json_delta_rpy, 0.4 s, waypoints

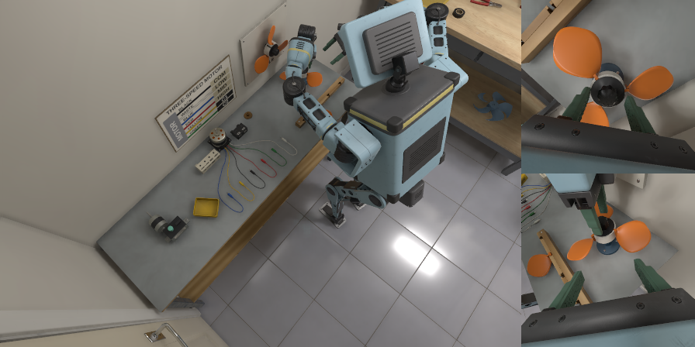R 535 -138 137, 24 68 -70, 94 -34 -1, 87. L 584 -4 116, -1 0 -100, 63 77 -1, 60. Base. Camera -203 843 1406, 32 -22 -92, -62 -78 -3

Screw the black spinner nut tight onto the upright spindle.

{"right": {"position": {"x": 0.1, "y": -0.2, "z": 0.1}}, "left": {"position": {"x": -50.7, "y": 23.2, "z": 49.0}, "rotation": {"roll": -0.1, "pitch": -0.3, "yaw": 8.6}}, "base": {"forward": 0.0, "left": 0.1, "turn_left": 0.0}}
